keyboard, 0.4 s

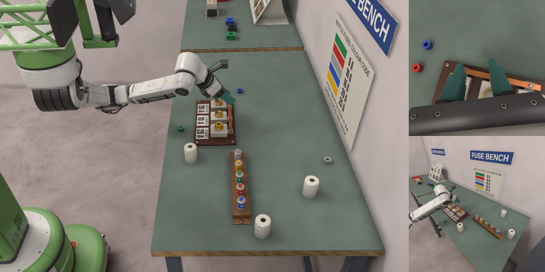R 60 780 1121, 62 75 24, 35 1 -94, 40. Base. Camera 871, -2 65 76, 100 4 0

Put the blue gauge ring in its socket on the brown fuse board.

> d31 f7 w89 i2 q5 l4
